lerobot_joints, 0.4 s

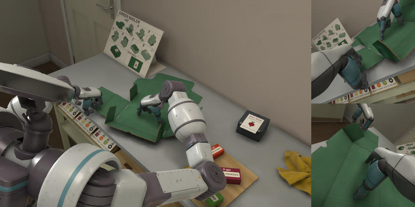R joints 84 30 -51 90 80 -76 -37, 758 -30 17, 0 0 -100, 14 99 0, 84, tips 20 -13 152, 18 128 153, 9 54 91. L joints 51 48 -22 125 39 -73 26, 673 232 36, 14 -4 -99, -95 28 -14, 2, tips 24 -29 133, 30 -52 80, 7 -50 80. Torso joints 393. Base. Camera -271 -556 1059, 70 34 -63, 45 -89 2
{"right_j1.pos": 83.8, "right_j2.pos": 30.1, "right_j3.pos": -51.2, "right_j4.pos": 89.9, "right_j5.pos": 79.9, "right_j6.pos": -75.7, "right_j7.pos": -37.1, "right_grip.pos": 70, "right_thumb_x.pos": 19.8, "right_thumb_y.pos": -13.4, "right_thumb_z.pos": 151.8, "right_index_x.pos": 18.5, "right_index_y.pos": 127.6, "right_index_z.pos": 152.7, "right_middle_x.pos": 8.6, "right_middle_y.pos": 53.8, "right_middle_z.pos": 91.3, "left_j1.pos": 50.5, "left_j2.pos": 47.7, "left_j3.pos": -21.9, "left_j4.pos": 124.9, "left_j5.pos": 38.5, "left_j6.pos": -73.4, "left_j7.pos": 25.8, "left_grip.pos": 1, "left_thumb_x.pos": 24.2, "left_thumb_y.pos": -29.0, "left_thumb_z.pos": 133.3, "left_index_x.pos": 29.9, "left_index_y.pos": -52.3, "left_index_z.pos": 80.1, "left_middle_x.pos": 7.5, "left_middle_y.pos": -50.1, "left_middle_z.pos": 80.1, "t1.pos": 392.7, "forward.pos": 0.0, "left.pos": 0.0, "turn_left.pos": 0.0}

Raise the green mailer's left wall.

{"right_j1.pos": 82.5, "right_j2.pos": 29.8, "right_j3.pos": -51.7, "right_j4.pos": 88.2, "right_j5.pos": 79.9, "right_j6.pos": -74.7, "right_j7.pos": -39.1, "right_grip.pos": 67, "right_thumb_x.pos": 21.1, "right_thumb_y.pos": -10.1, "right_thumb_z.pos": 152.7, "right_index_x.pos": 21.2, "right_index_y.pos": 125.6, "right_index_z.pos": 153.8, "right_middle_x.pos": 8.6, "right_middle_y.pos": 53.9, "right_middle_z.pos": 91.0, "left_j1.pos": 46.6, "left_j2.pos": 51.0, "left_j3.pos": -19.4, "left_j4.pos": 121.5, "left_j5.pos": 44.0, "left_j6.pos": -63.2, "left_j7.pos": 18.4, "left_grip.pos": 1, "left_thumb_x.pos": 24.0, "left_thumb_y.pos": -28.5, "left_thumb_z.pos": 133.6, "left_index_x.pos": 29.8, "left_index_y.pos": -51.8, "left_index_z.pos": 80.0, "left_middle_x.pos": 7.6, "left_middle_y.pos": -49.9, "left_middle_z.pos": 79.9, "t1.pos": 391.6, "forward.pos": 0.0, "left.pos": 0.1, "turn_left.pos": 0.0}
